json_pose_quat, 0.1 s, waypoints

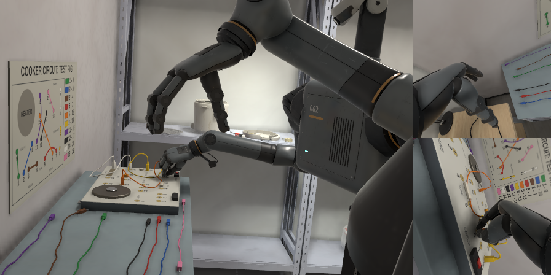R 324 -678 48, 28 -51 -82, 96 17 22, 0, tips 17 42 122, 24 53 124, 6 44 72, -13 40 64. L 547 185 372, 0 0 -100, -100 0 0, 96, tips 17 13 122, 29 -106 123, 6 -107 125, -18 -107 121. Base. Camera 769 811 468, -37 -91 -17, -93 36 8
{"right": {"position": [0.324, -0.678, 0.048], "rotation": [0.286, 0.636, 0.709, -0.102], "gripper": 0.000, "thumb": [0.017, 0.042, 0.122], "index": [0.024, 0.053, 0.124], "middle": [0.006, 0.044, 0.072], "ring": [-0.013, 0.040, 0.064]}, "left": {"position": [0.547, 0.185, 0.372], "rotation": [0.001, 0.707, -0.707, 0.000], "gripper": 0.096, "thumb": [0.017, 0.013, 0.122], "index": [0.029, -0.106, 0.123], "middle": [0.006, -0.107, 0.125], "ring": [-0.018, -0.107, 0.121]}, "base": [0.000, 0.000, 0.000]}

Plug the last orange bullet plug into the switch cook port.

{"right": {"position": [0.324, -0.681, 0.053], "rotation": [0.286, 0.635, 0.709, -0.110], "thumb": [0.018, 0.043, 0.122], "index": [0.024, 0.049, 0.123], "middle": [0.006, 0.044, 0.071], "ring": [-0.013, 0.040, 0.063]}, "left": {"position": [0.547, 0.184, 0.372]}}
